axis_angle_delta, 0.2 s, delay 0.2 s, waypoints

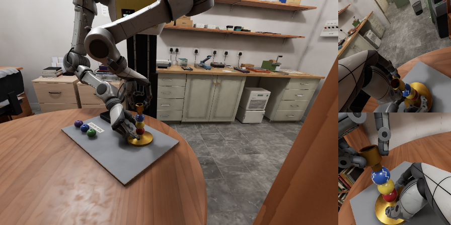R 539 46 43, 8 75 -66, 99 -14 -3, 27, tips 14 21 134, 17 80 136, 7 47 78, -11 44 70. L 538 52 163, 0 0 -100, 53 -85 0, 22, tips 15 -31 134, 26 -70 136, 7 -68 135, -11 -44 68. Base. Camera 1071 120 392, -90 8 -43, 5 100 6

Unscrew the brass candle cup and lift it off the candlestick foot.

right position: 0.0 -0.1 -0.7; rotation: -0.90 0.42 0.12 0.6; gripper: 2.5; thumb: 0.0 0.1 0.0; index: -0.1 -0.1 0.0; middle: 0.0 0.0 -0.1; ring: 0.0 0.0 -0.1
left position: -0.1 0.1 0.0; rotation: -0.01 0.00 1.00 48.7; gripper: 0.7; thumb: 0.2 -1.8 -0.5; index: -0.1 0.8 -0.2; middle: 0.0 0.4 -0.2; ring: 0.0 -0.1 -0.5
base: 0.0 0.0 0.0
